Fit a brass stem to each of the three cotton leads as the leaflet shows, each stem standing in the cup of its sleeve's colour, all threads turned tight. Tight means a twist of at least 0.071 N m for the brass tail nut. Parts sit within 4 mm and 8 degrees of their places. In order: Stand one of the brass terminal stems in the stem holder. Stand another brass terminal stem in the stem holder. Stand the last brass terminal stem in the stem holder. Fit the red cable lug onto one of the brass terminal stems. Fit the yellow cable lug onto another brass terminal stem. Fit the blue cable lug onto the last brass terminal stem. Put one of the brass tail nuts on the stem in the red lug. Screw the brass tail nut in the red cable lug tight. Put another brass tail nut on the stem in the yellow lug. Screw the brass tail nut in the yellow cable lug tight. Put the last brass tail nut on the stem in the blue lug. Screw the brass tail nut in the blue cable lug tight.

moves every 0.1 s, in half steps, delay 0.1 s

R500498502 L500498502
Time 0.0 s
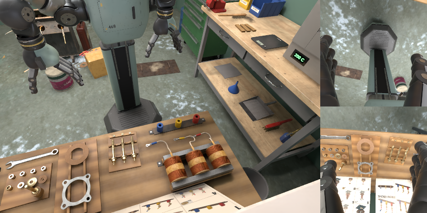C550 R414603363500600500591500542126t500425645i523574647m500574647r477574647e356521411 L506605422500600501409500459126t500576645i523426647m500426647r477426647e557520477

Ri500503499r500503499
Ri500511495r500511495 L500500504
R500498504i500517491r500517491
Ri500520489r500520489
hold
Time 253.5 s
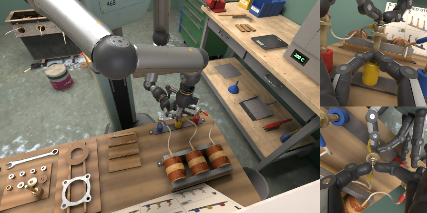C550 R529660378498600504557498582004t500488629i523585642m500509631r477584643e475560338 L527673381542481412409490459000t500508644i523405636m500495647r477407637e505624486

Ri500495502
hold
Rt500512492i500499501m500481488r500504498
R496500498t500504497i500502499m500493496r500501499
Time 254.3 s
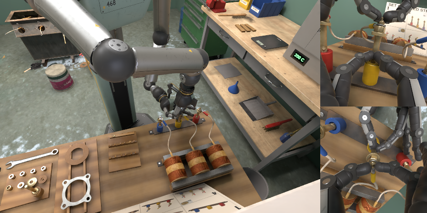C550 R529659378498600504565498576005t500487629i523580644m500510631r477585643e474560338 L527673381543481412409490459000t500508644i523405636m500495647r477407637e505624486

R498498500502442498500t500497500i500505498m500503500r500503498
R498498500504414496500t500498500m500503500r500505497e510470499
R498498498504394496500t500499500i500512493m500502500r500510494
R496498498502386498500t500501500i500512492r500514490
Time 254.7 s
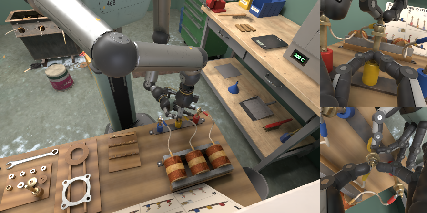C550 R529659378498600504519496598010t500485629i523584642m500512631r477584643e476557338 L527673381543481412409490459000t500508644i523405636m500495647r477407637e505624486

R496500498502384498500i500514490r500510493
R498500496504384496500i500510492r500512491e512462505
R498500496504384496500i500508494r500510492
R496500496504386496500i500505496r500507494
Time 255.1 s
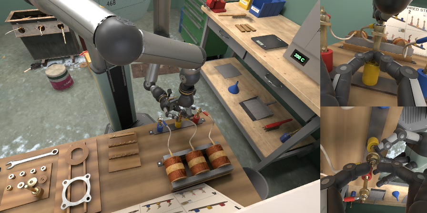C550 R529659378498600504436496577009t500486629i523598633m500513631r477596635e479549339 L527673381542481412409490459000t500508644i523405636m500495647r477407637e505623486

R498500498504394498500
R498500498502430498500i500501499r500503497
hold
hold
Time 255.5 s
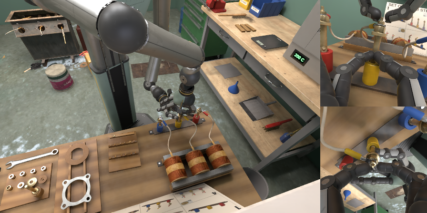C550 R529659379497600504403497525009t500486629i523602630m500513631r477601630e482543341 L527673381542481412409490459000t500508644i523405636m500495647r477407637e505623486

hold
Rt500504500m500496500
R500502496t500505500m500495500
Rm500495500
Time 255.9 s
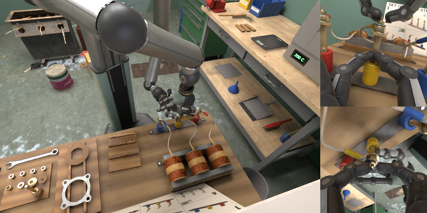C550 R529659378498600504403497525007t500487629i523602629m500511631r477603629e481543341 L527673381543481412409490459000t500508644i523405636m500495647r477407637e505623486

R498500498500504500500t500499500m500495500
R496500498500528500500t500505496i500498502m500491494r500498502
R496502500500558500500t500511492i500494505m500482487r500494505e493518493
R498502500498586502500t500516488m500477481
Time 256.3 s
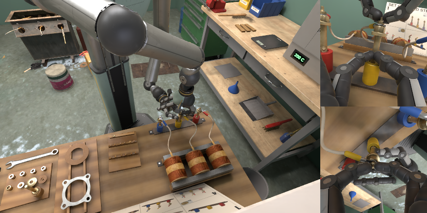C550 R529660378498600504408497539004t500488630i523602630m500509631r477602629e481544340 L527673381542481412409490459000t500508644i523405636m500495647r477407637e505623486

R500500500498606504500i500494505r500494505
R500500500498616504500t500516488i500494505m500476481r500494505
R500500500498616502500i500494505r500494505e485534493
R500500500498614502500i500493505r500493505
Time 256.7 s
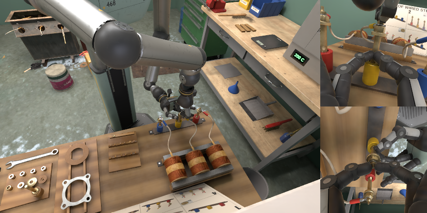C550 R529660378498600504464495593004t500488630i523595636m500509631r477595635e478551338 L527673381543481412409490459000t500508644i523405636m500495648r477407637e505624486

R500500498498616504500r500493504
R500500498498618504500
R500500498498608502500i500497502r500495503
R500500498498568502500i500497502r500493504e494516500
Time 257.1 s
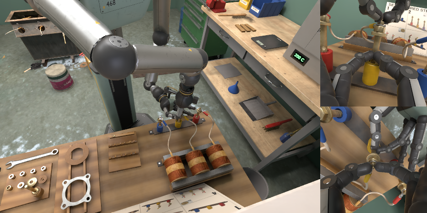C550 R529660378498600504548497588004t500488630i523589640m500509631r477587640e475559338 L527673381543481412409490459000t500508644i523405636m500495648r477407637e505624486

hold
R500500498500504500500
hold
hold
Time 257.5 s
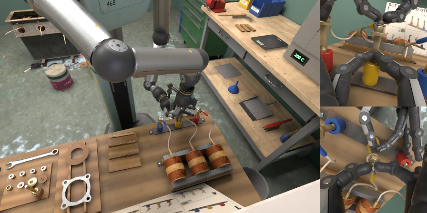C550 R529660378498600504565498576004t500488630i523586642m500509631r477581644e474561338 L527673381543481412409490459000t500508644i523405636m500495648r477407637e505624486

Rt500513492m500481487r500499500
R498498496t500504497m500493496
Rt500499500m500500501r500501500
R498496496500494500500m500501500
R498496498500470498500t500498500r500501500
R498498498502442498500t500498500m500502499
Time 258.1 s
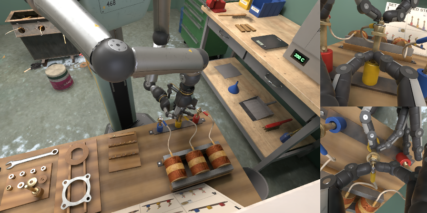C550 R529659378498600504562498579005t500488629i523586642m500510632r477582644e474560337 L527673381542481412409490459000t500508644i523405636m500495648r477407637e505624486

R496500498502414498500t500497500i500505497m500503500r500505497e510474501
R498498498504394496500t500499500i500509494m500503500r500511493
R498498498504386496500r500511493
R496498498502384496500i500506496m500500499r500512492e514462505
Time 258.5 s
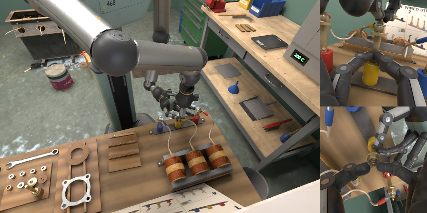C550 R529659378498600505498495600009t500486630i523592638m500513631r477588640e476555337 L527673381542481412409490459000t500508644i523405636m500495648r477407637e505624486

R496500498502384496500i500505496r500511491
R498500498502386496500r500509493
R498500498502384496500i500504497r500506495e519460512
R496500496502390498500i500504497r500504497
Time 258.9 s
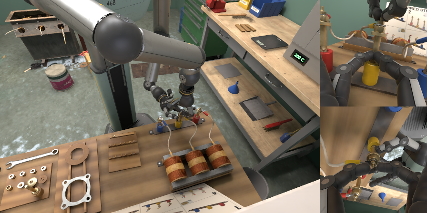C550 R529659378498600504422496562009t500486629i523596635m500512631r477600632e479548339 L527673381543481412409490459000t500508644i523405636m500495648r477407637e505623486

R496500496502432498500i500504497
R498500498502478500500i500504496
Ri500504496
hold
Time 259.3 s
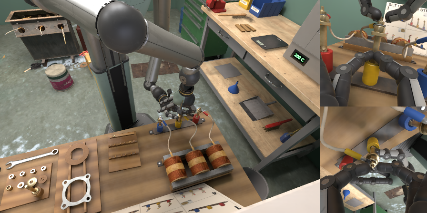C550 R529659378498600504403497525009t500486629i523599632m500512631r477602629e481542341 L527673381543481412409490459000t500508644i523405636m500495648r477407637e505624487

hold
hold
R498502498500500498500t500504499m500497500
Rt500505499m500495500
R498502498
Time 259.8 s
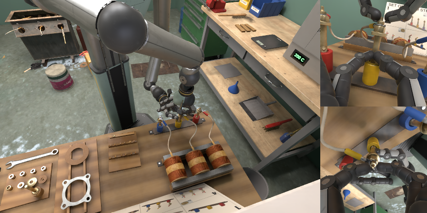C550 R529660378498600504403497525007t500487629i523602629m500511631r477602629e481543341 L527673381542481412409490459000t500508644i523405636m500495648r477407637e505624487

R498500498500504500500t500499500m500495500
R498500498500528500500t500502498m500495497
R498502498500558502500t500508494i500496503m500486490r500497502
R498502498498586502500t500514490i500494505m500479484r500494505
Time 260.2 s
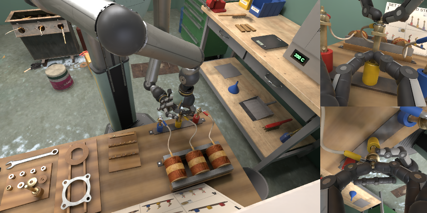C550 R529660378499600504408497539004t500487629i523602629m500509631r477602629e481544340 L527673381542481412409490459000t500508644i523405636m500495648r477407637e505624487

R500500500498606504500t500515489i500494505m500477482r500493505
R500500500498614504500t500516489i500494505r500494505e485534493
R498500500498616502500i500494505m500476482r500494505
R500500500498618502500i500493505r500493504
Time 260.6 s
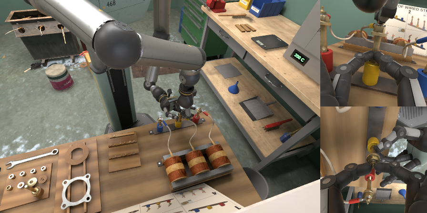C550 R529660378498600504464496593004t500488629i523595635m500509631r477595635e478551338 L527673381542481412409490459000t500508644i523405636m500495648r477407637e505624486

R500500498498616504500i500493504r500493505
R500502498498616504500i500493504r500494504e490530501
R500502498498608502500i500493504r500493504
R498502498498568502500i500493504r500495503
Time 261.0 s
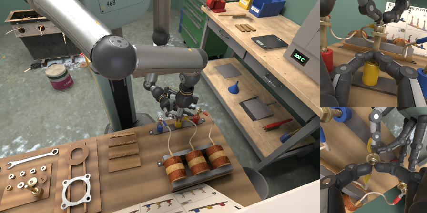C550 R529660378498600504548497587004t500488629i523587640m500509631r477588640e475559338 L527673381543481412409490459000t500508644i523405636m500494648r477407637e505624486

Ri500493504
Ri500493503r500497501
hold
Rt500512493i500498501m500481487r500499500
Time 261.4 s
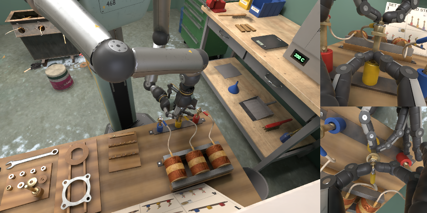C550 R529660378498600504565498576004t500488629i523579644m500509631r477583643e474561338 L527673381542481412409490459000t500508644i523405636m500494648r477407637e505623486

R498500498t500504497i500502499m500493496r500502499
R498498498t500499500i500503499m500500501
Rm500501500e502492498
R498496498502496498500t500499500e508478497
R498496498502472498500t500498500m500502500e510470499
R498498498502442498500t500497500i500505497m500503500r500505498
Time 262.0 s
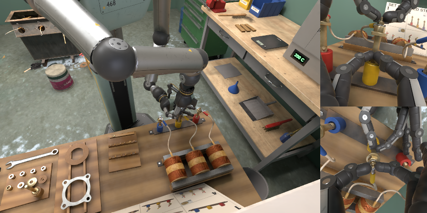C550 R529659378498600504564498577005t500487629i523581644m500510631r477584642e475559337 L527673381542481412409490459000t500508644i523405636m500494648r477407637e505624486

R498500498502412498500t500498500i500512493r500510494
R498498498502394496500t500499500i500514492r500512492
R496498498502384496500i500513491r500511492
R496500498502382496500i500511492m500500499r500510492
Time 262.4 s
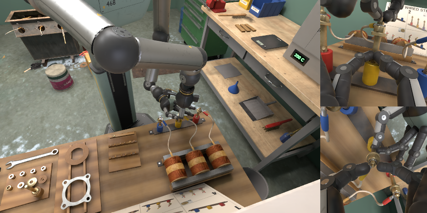C550 R529659378498600504509496600009t500485629i523590639m500512631r477591638e477553338 L527673381542481412409490459000t500508644i523405636m500494648r477407637e505623486

R498500496502384496500i500508494r500507494
R498498496502386496500r500505496
R496500496502384498500i500502498r500503497
R496502498502394498500t500501500i500502498
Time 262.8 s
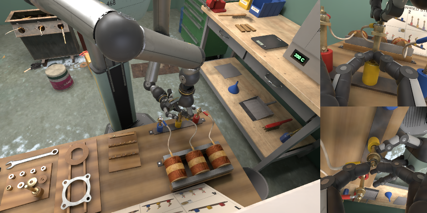C550 R529659378499600504428496569009t500485629i523601630m500512630r477600631e480546339 L527673381542481412409490459000t500508644i523405636m500494648r477407637e505623486

R498500498502434498500
R498498498502476498500
hold
R498500496500500500500
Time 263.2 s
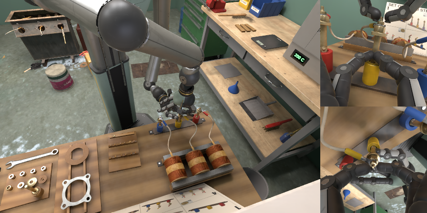C550 R529659378498600504403497524009t500486629i523601631m500512630r477602629e482541341 L527673381542481412409490459000t500508644i523405636m500494648r477407637e505623486

hold
hold
R498502500t500502500i500502498m500498500
R498504500t500505500m500495500
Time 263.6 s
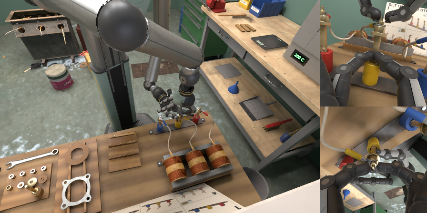C550 R529659378498600504403497524009t500486629i523601631m500512630r477602629e482541341 L527673381542481412409490459000t500508644i523405636m500494648r477407637e505623486

hold
R498500498500506502500t500502500m500495500
R496500500500530502500t500502498i500502498m500495497r500499501e500504500
R496502500500558502500t500508494i500499500m500486491r500495504
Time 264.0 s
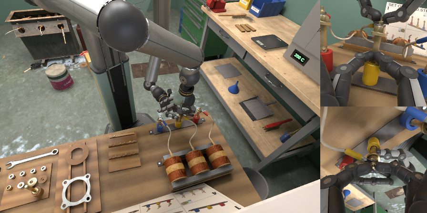C550 R529660378498600504404497526004t500488630i523600631m500510631r477602629e482542341 L527673381542481412409490459000t500508644i523405636m500494648r477407637e505623486

R498502500500588502500t500514490i500497503m500479484r500494505
R498500500498606502500t500515489i500494505m500478483r500494505
R498500500498614504500t500516489i500494504m500477482r500494505
R498500500498616504500i500494504r500494505e490534495
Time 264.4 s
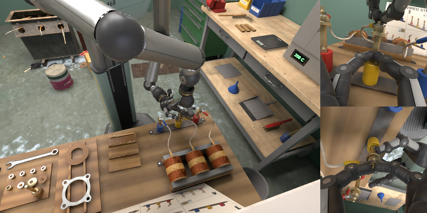C550 R529660378498600504436495577004t500488629i523596635m500509631r477597633e479548339 L527673381543481412409490459000t500508644i523405636m500494648r477407637e505624486

R498500500498616504500r500493505
R498500500498618504500i500494504r500493504
R498502500498616504500i500493504r500493504
R498502500498608504500r500493504
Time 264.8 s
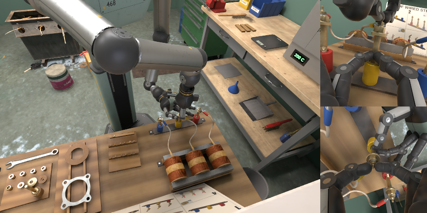C550 R529660378498600505518496598004t500488629i523590639m500509631r477590639e476555338 L527673381543481412409490459000t500508644i523405636m500494648r477407637e505624486

R498502500498566502500r500493504
R498502500498524500500i500496502r500493504
R498500500500504500500
Ri500496502
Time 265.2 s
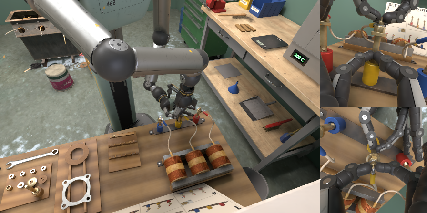C550 R529660378498600504565498576004t500488629i523583643m500510631r477582643e475560338 L527673381543481412409490459000t500508644i523405636m500494648r477407637e505624486

Rt500512492i500498501m500481488r500499500 Li500497498r500499500
Rt500504498i500501500m500493497r500501500 Lr500498499
R498498500t500499500i500502499m500500501r500502499 L505496484
Rm500501500 Li500498498r500499499
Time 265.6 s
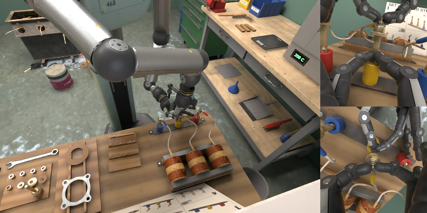C550 R529660378498600504565498576004t500488630i523581644m500509631r477579645e475560338 L527673381543481412409490459000t500508644i523404635m500494648r477406636e505624486

R496498500500494500500t500499500m500502500 L505496482
R498498498500470498500t500498500e504486500
R498496498502442498500t500497500m500503500 L506496479i500502501
R498498498504414498500
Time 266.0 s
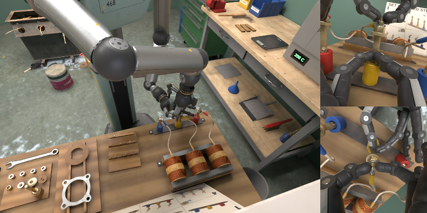C550 R529660379498600504557498582006t500487630i523582643m500510631r477581644e475559338 L527673381542481411409490459000t500508644i523402633m500494648r477405635e505624486

R498500496504394496500t500499500i500503498r500502499e512466501
R500500494504384496500i500511494r500511493
R498498496502386496500t500501499i500513491r500513492
R498498498504386496500i500513491r500513491
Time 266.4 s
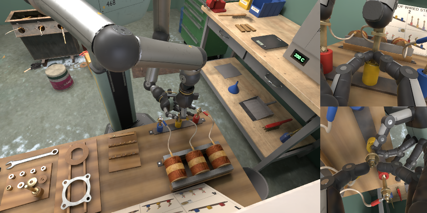C550 R529659379498600505486495599010t500485630i523585642m500513631r477583643e478552338 L527673381542481411409490459000t500507644i523405635m500494648r477405635e505624486

R498500496504384496500i500509493r500512491e515460509
R498502494504384496500i500509492r500509493
R498502496502392496500i500507494r500507495
R498500496502434498500
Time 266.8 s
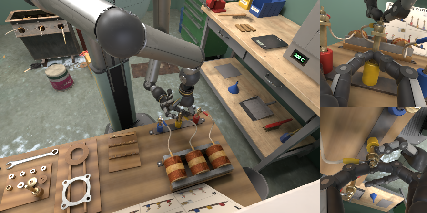C550 R529660379498600505415496552010t500485629i523597634m500513631r477599632e481544340 L527673381542481411409490459000t500507644i523405635m500494648r477405635e505624486

R500500496502476498500i500504496
hold
Ri500503498
R498500498t500502500i500504496m500498499
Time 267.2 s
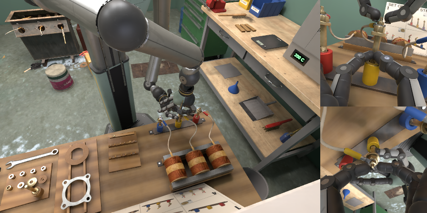C550 R529660379498600505403497525010t500485629i523598633m500513631r477602629e482542341 L527673381542481411409490459000t500507644i523405635m500494648r477405635e505624486

R498502496t500505500m500494499
R498504496498500502500
Rt500499500m500495500
R498502498500500500500t500500499m500499499
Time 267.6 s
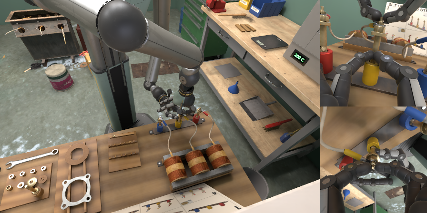C550 R529660378498600504403497525004t500487629i523602630m500509631r477602629e482542341 L527673381542481411409490459000t500507644i523405635m500494648r477405635e505624486

Rt500506496i500498502m500491494r500499501
R498500496500506500500t500512492i500496504m500483488r500496504
R500500498500530500500t500516489i500494505m500478483r500494505
R500500498500558502500i500494505r500493506
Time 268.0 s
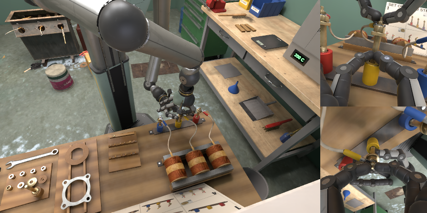C550 R529660378498600504404497526004t500487629i523601630m500509630r477601630e482542341 L527673381542481411409490459000t500507644i523405635m500494648r477405635e505624486

R498500498498586502500i500494505m500477483r500494505
R498500498498606502500t500516489i500494505r500494505e491530493
R500502498498616504500i500493505r500494505
R500502498498616504500i500493505
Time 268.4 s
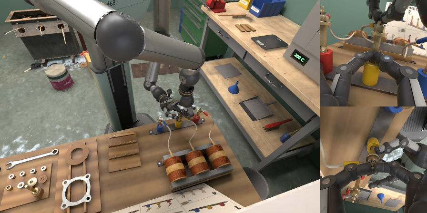C550 R529660379498600504436496576004t500487629i523595636m500509631r477594636e480548339 L527673381542481411409490459000t500507644i523405635m500494648r477405635e505624486

R500502498496616502500
R500502498496618502500i500496502r500498501
R500502498498618504500e486534497
R498502496498610504500
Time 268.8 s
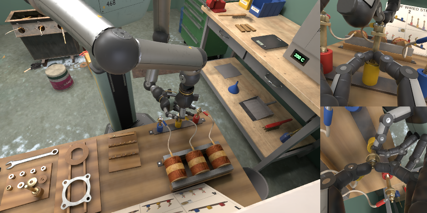C550 R529660379498600504518497598004t500487629i523588641m500509631r477588641e476556338 L527673381542481411409490459000t500507644i523405635m500494648r477405635e505624486

R498502496498568502500i500496502
Ri500495503
hold
hold
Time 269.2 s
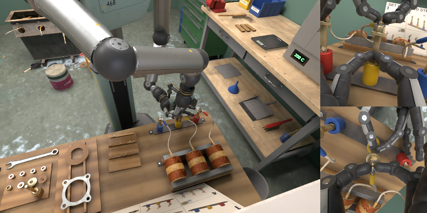C550 R529660378498600504565499576004t500488629i523584643m500509631r477584643e475560338 L527673381542481411409490459000t500507644i523405635m500494648r477405635e505624486

Rt500508495i500499500m500487492r500503499
R498500498t500499500i500502499m500499500r500501500
R498498496m500501500
R498498496500496500500t500499500r500498501
